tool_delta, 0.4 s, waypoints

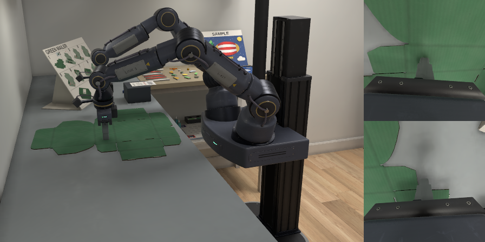R -335 506 1614, 0 100 -2, -22 2 98, 0. L -278 515 1340, -4 99 17, -20 -17 96, 0. Base. Camera 530, 0 33 95, 100 2 0

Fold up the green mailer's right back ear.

R500494513500500500501 L500499508500500500501 B500500500
